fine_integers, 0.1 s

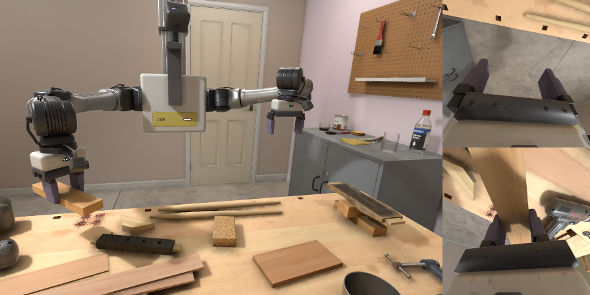R 688 -263 147, 0 0 -100, 75 -66 0, 44. L 492 368 248, 0 0 -100, 0 -100 0, 94. Base. Camera 1261 -20 408, -94 20 -27, 20 98 3
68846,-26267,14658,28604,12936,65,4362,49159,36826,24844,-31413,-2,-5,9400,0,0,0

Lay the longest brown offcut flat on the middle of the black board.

69051,-26245,14631,28409,13392,19,3363,49150,36812,24777,-31416,-4,0,9400,1,-1,0
